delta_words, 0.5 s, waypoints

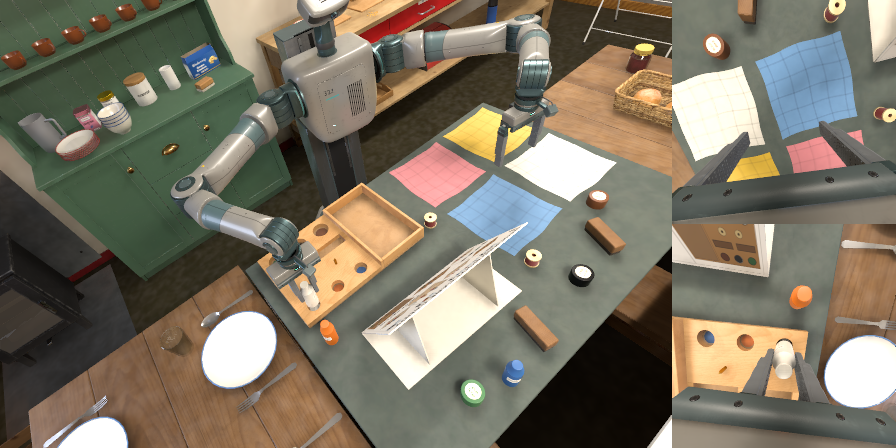R -254 884 525, 0 100 0, -82 0 -58, 37. L 410 821 911, 0 100 0, -87 0 -49, 128. Base. Camera 985, -15 75 65, 98 19 0

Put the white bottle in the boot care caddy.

R down 8 tipaway 0 close 3 L right 1 down 1 tipaway 0 B500500500
